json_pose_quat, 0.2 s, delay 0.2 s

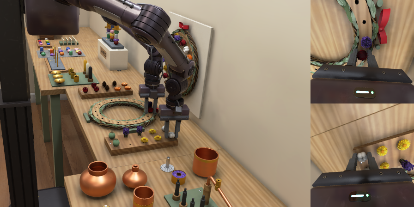R 447 -291 43, 0 1 -100, -98 20 0, 29. L 452 -49 37, 0 0 -100, 99 -16 0, 27. Base. Camera -73 -1307 664, 37 84 -40, 93 -37 7
{"right": {"position": [0.447, -0.291, 0.043], "rotation": [0.001, -0.633, 0.774, 0.003], "gripper": 0.029}, "left": {"position": [0.452, -0.049, 0.037], "rotation": [0.001, -0.762, -0.647, -0.002], "gripper": 0.027}, "base": [0.000, 0.000, 0.000]}

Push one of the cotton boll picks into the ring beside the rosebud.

{"right": {"position": [0.448, -0.291, 0.063], "rotation": [0.002, -0.633, 0.774, 0.002], "gripper": 0.000}, "left": {"position": [0.452, -0.049, 0.036], "rotation": [0.002, -0.762, -0.648, -0.001], "gripper": 0.040}}
